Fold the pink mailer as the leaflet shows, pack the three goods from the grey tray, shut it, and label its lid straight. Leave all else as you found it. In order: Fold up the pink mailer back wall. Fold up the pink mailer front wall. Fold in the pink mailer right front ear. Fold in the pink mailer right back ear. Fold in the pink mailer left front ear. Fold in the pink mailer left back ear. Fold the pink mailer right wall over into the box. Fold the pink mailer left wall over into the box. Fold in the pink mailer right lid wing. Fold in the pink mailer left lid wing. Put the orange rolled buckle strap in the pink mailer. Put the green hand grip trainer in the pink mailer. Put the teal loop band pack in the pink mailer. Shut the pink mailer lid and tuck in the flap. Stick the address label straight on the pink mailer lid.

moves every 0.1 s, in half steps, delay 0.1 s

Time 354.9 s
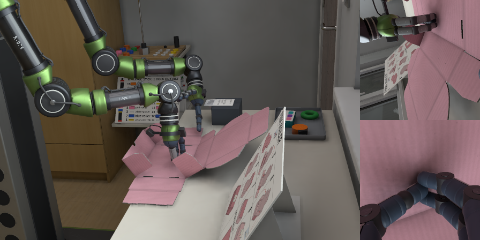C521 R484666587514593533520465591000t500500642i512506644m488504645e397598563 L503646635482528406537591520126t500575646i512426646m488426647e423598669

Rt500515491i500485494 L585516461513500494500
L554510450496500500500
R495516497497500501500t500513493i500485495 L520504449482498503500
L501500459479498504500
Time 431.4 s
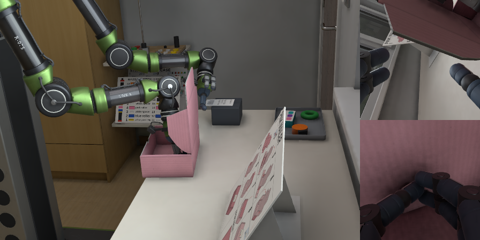C521 R486665589516593532513466593000t500496645i512504646m488504646e396598564 L512629628500505400472596505065t500542645i512460646m488459646e433594670

Rt500507497i500491497m500493497 L464500507497490512500
Rt500514492i500485494m500486493 L450506510495482520500
R496532500t500517490i500481492m500483491 L451510509493476528500
Ri500482493 L456512505491472532500
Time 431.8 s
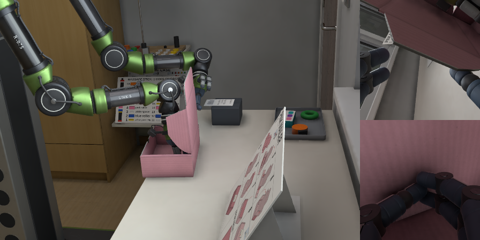C521 R486666589517593533513465593000t500499643i512505644m488504646e397598564 L507629629505504400466594502065t500542645i512460646m488459646e427596670

L460512498490470533500t500501500
Ri500483495m500486493 L460510489489472535500
L465510480486472536500
L471508470485474538500t500503500
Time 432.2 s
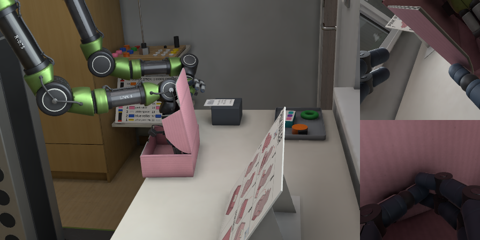C521 R486666590516593533513464593000t500501642i512504643m488503645e398598564 L499631629524501403447584488064t500540645i512460646m488459646e411601668

L481508461485478538500
L489506455487484534500
Rt500512493i500485496m500488494 L500504447488490528500t500504500
Rt500506497i500490499m500493497 L511498444494498515500
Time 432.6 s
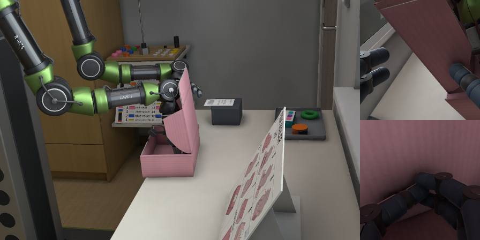C521 R486666590516593533513464593000t500501642i512504643m488503645e398598564 L496633624536500407434571475064t500541645i512460646m488459646e405601666

Rt500499500i500495501m500498499 L520494442500506496500
Rt500495502i500499503m500502501 L523490449509512477500
Rt500503498i500493500m500495498 L522490457513514466500
Rt500511494i500487497m500488494 L517490466514516460500
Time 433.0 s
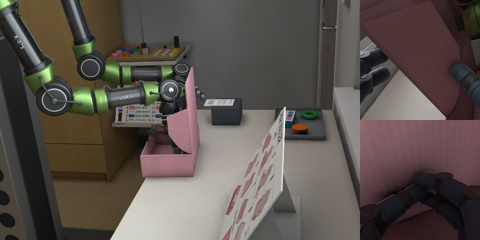C521 R486666590516593533513465593000t500499642i512504643m488505646e398598564 L498632615534500406433570475067t500544645i512459646m488459646e408601665

Rt500515491i500483495m500484492 L513490473512516459500t500500501
L512492479511516458500t500499501
Rt500514492i500483495 L508492482511516458500
L509494484511514458500t500497500i500502500m500502500
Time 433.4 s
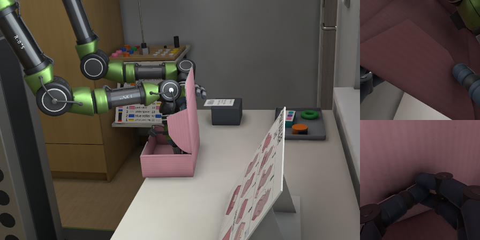C521 R486666590516593533513464593000t500501641i512504643m488503645e398598564 L501630610524500403451586487068t500545646i512459646m488459646e411601664

L511494488510512459500t500493499i500505500m500505500
L513494489507508465500t500489499i500508500m500507500
Lt500487499i500509500m500507500
Rt500511493i500486496m500489494 L507496495501496494500t500488499i500506500m500504500
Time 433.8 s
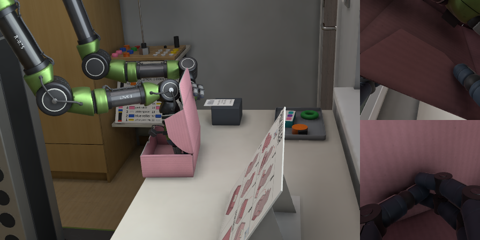C521 R487666590517593533513465593000t500501641i512503643m488502645e398598564 L501629609515500401471596495067t500546645i512461646m488463646e413600664

Rt500505497i500491499m500493497 L503498499498490515500t500490499i500503500m500499500
Rt500499500i500496501m500499499 L498500503496486528500t500491499i500501500m500497500
Rt500494502i500500503m500503501 L499502506494484534500t500493500m500496500
Rt500495502i500500503 L496506511492482534500t500495500i500499500m500496500
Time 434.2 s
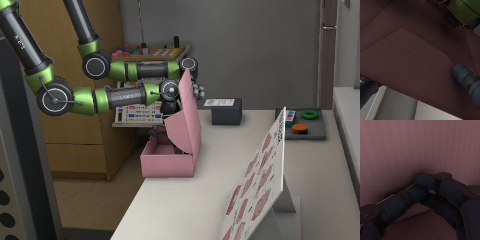C521 R487666589517593533513465593000t500499642i512503643m488503645e398598564 L501629608518500402464593493063t500544645i512462646m488465646e413600664

Rt500503499i500494501m500495498 L494508515490482538500i500503500m500501500
Rt500511494i500487497m500488494 L490510517489482540500i500502500
Rt500515491i500484495m500485492 L488510521488484541500m500502500
L484512532487484539500
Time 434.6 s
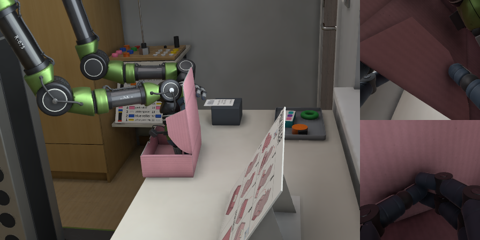C521 R487666589517593533513465593000t500500641i512504643m488503645e398598564 L500631611529500404442580482059t500540645i512463646m488464646e409601665

Rt500513492 L479512548487484534500
Rt500513493 L478510559492488518500
Rm500487493 L484504564501498494500
R491520499498502496500 L492498567507506481500t500502500i500496500m500495500
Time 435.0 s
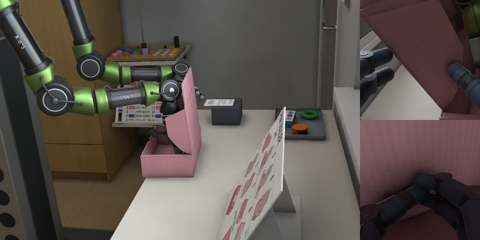C521 R487666589517593533513465593000t500501640i512503642m488502644e398598564 L497633619537500407431567473058t500539645i512463646m488464646e406601665

R495506501496504491500t500513493i500484496 L497498572507506483500t500503500
R505496507495506481500t500510494i500486497m500489495 L500496564510506490500m500495500
R519488511494510471500t500505498i500492499m500494498 L498494543521510487500
R533488510495510469500t500499501i500498501m500499500 L494490522532514481500
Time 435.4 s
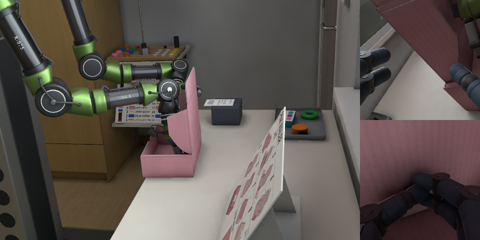C521 R488666590523592531513465593000t500501641i512501644m488502645e394599564 L497632632534502406437575479064t500542645i512460646m488460646e407601667

R541490505497508477500t500495502i500502501m500503501 L492490509536514477500
R543492497498504487500 L490490506537514475500
R547496490t500496501 L490492506537514475500
R556498486i500501501 L490492506539514476500
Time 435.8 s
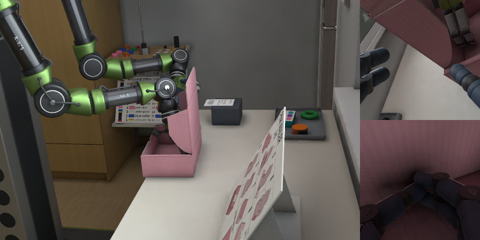C521 R494664591535589528513466593000t500498643i512503645m488504646e395598565 L496631635528516405445584498065t500542645i512460646m488459646e406601667

R565500484i500502501 L490494506538514478500
R565498484t500497501 L490496506540514479500
R559498486 L489496507540514479500
R543498490 L489496507539516481500
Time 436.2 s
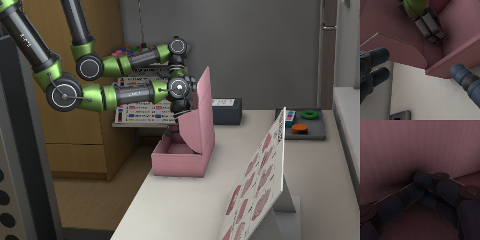C521 R506664588536589528513466593000t500496643i512503645m488505646e405595566 L494631636523535409459588523065t500542645i512460646m488459646e404602666

R523498492t500498500 L489496507539516481500
R499494497 L488496505540516484500
R478488501 L487498506541516485500
R460468505 L487498506540518486500
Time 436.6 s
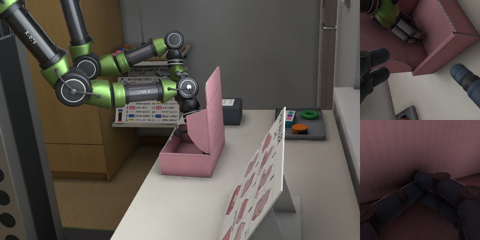C521 R511664587536589528513466593000t500494643i512504646m488505646e411592567 L492631638520554418473583548065t500542645i512460646m488459646e402602665

R448442507t500507496i500494497m500493497 L489498507540518486500
R453434505t500515492i500488494m500487494 L489498507537518489500
R470456504t500518489i500485492m500484492 L490498506530514492500
Rt500511494i500491495m500491495 L493500505520510493500
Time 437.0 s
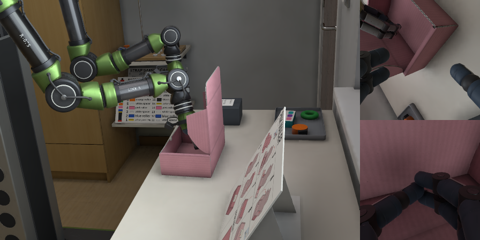C521 R503654588537589527513466593000t500497641i512502645m488502645e401596565 L490631640516572433487569571065t500542645i512460646m488459646e400602664

Rt500504498i500496498m500496498
Rt500497502i500502501m500502501
Rt500496502i500503501m500503501
Ri500502501 L498498499
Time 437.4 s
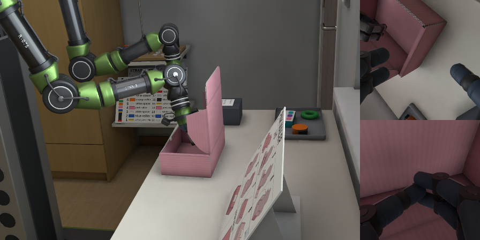C521 R502654588536589527513466593000t500497642i512503645m488503645e401596565 L490631640516576437491564576065t500542645i512460646m488459646e400602664

hold
R479482500t500498501 L516500509505506499500t500506500i500494500m500494500
R450456503t500499501 L547506527515516495500
R423436502503500499500m500499500 L577508542523524488500
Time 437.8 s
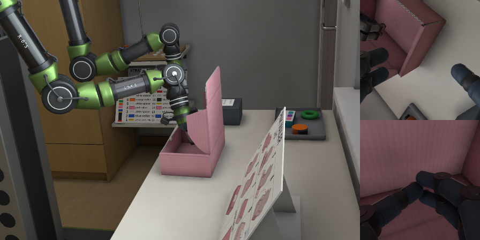C521 R501652588536589528513466593000t500494643i512505646m488505646e401597565 L491631641515577438493563577070t500544645i512457646m488457646e400602664

R411432495510500499500t500507496i500494497m500493497 L588510551529528486500
R412446481519500499500t500515492i500487494m500487494 L592508553529530486500
R417464464531502499500t500516491i500486493m500486493 L592508553529530486500
R422480451539502500500t500508496i500493497m500493497 L593508551529530486500
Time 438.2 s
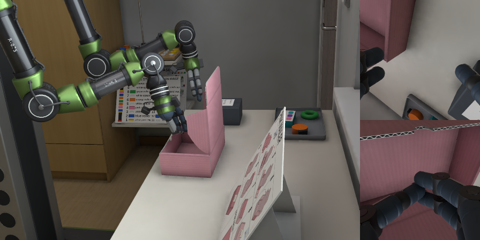C521 R486641587537587534513459590000t500497641i512502645m488502645e387600562 L507634650511585449512550586076t500548645i512454646m488454646e414600664

R425486443543502497500t500501500i500499500m500498500 L593510551530530485500
R425488443545500498500t500496502i500503501m500502501 L592510553530532485500
R425488443545502498500i500502501m500502501 L592510553530532485500
R425488443545502498500 L592510553530530485500
